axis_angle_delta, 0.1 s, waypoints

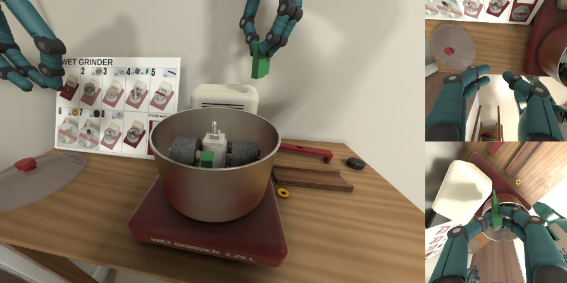R 501 -104 286, -9 8 -99, -85 -52 3, 9, tips 0 -12 144, 12 14 146, -12 15 146. L 438 243 244, 1 0 -100, -21 -98 -1, 22, tips 0 20 146, 12 -19 147, -12 -19 146. Base. Head -2 32. Camera 197 -4 276, 85 -4 -53, -4 -100 0

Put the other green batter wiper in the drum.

right position: -2.2 4.7 0.1; rotation: 0.11 0.12 0.99 30.4; gripper: 0.0; thumb: 0.0 3.0 -1.9; index: 0.0 -2.6 -1.4; middle: 0.0 -2.4 -1.2
left position: 0.0 0.0 0.0; gripper: 2.2; thumb: 0.0 0.1 0.0; index: 0.0 0.0 0.0; middle: 0.0 0.0 0.0
base: 0.0 0.0 0.0
head: -0.4 -0.4
